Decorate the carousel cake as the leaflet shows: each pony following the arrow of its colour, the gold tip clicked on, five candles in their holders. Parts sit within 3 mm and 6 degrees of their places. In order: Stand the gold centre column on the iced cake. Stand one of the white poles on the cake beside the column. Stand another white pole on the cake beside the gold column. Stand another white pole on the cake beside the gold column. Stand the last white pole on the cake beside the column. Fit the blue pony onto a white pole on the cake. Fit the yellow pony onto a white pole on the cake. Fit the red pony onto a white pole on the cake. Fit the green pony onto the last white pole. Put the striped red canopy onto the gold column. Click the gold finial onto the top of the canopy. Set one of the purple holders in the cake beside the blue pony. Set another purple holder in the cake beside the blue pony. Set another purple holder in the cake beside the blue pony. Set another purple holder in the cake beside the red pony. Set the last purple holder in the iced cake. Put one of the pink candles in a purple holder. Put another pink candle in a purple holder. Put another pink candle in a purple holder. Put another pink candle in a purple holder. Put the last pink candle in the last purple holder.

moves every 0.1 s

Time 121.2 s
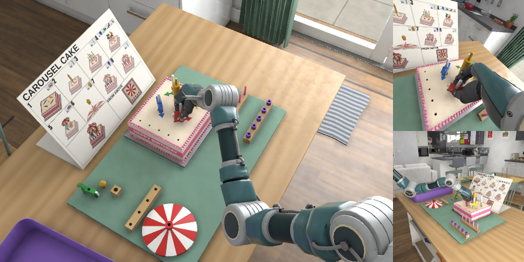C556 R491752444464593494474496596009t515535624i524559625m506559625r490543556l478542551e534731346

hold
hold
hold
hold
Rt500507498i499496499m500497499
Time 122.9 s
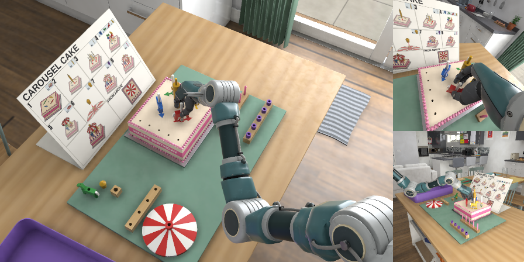C556 R491747444464593493472496596019t515530625i524564626m506564626r490541563l478540557e534730348

R495462494499502500500r500500502
R487468488499504500500
R478479482499505500500l501500501
R470494474498507500500r500499501
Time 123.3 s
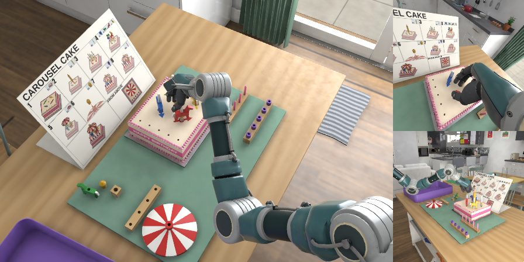C556 R485736438464593494477498597019t515530625i524564626m506564626r490541565l478540559e529727347

R463505469498510500500
R459513465498511500500l500499501
R458514464498511500500
R458514465498510500500
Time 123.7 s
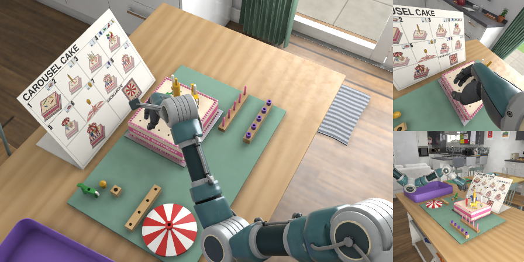C556 R468741424463593496493501600019t515530625i524564626m506564626r490540566l478539560e522727334

R459513466498510500500
R459513466498511500500
R459513465497511501500
R459514465497511501500
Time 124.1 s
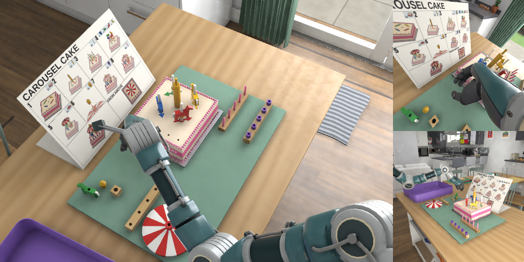C556 R450747410463593498508505600019t515530625i524564626m506564626r490540566l478539560e516724322

R459514465498511501500
R459514465498511501500
R459513466498511501500
R463515469498510501500
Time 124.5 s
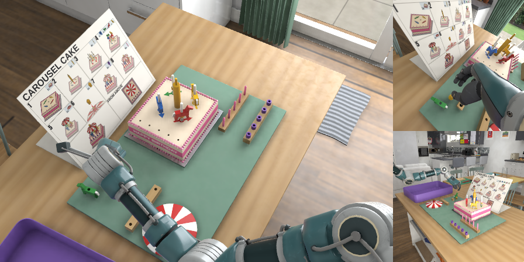C556 R432753396462593501524508597019t515530625i524564626m506564626r490540566l478539560e509717316

R468518473498509501500
R478519480499507501500
R488519488499504501500
R496514494
